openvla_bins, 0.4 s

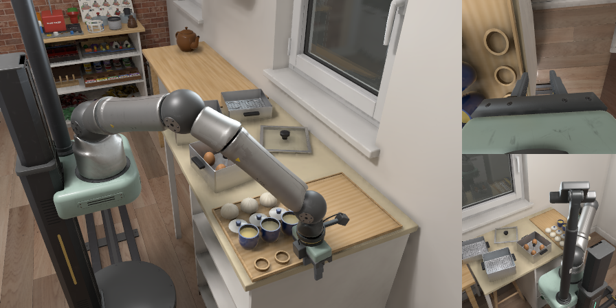R 215 301 1028, 15 80 58, 39 49 -78, 44. Base. Camera 837, -1 -84 -55

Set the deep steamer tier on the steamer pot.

130 117 115 128 129 127 105 128 128 128
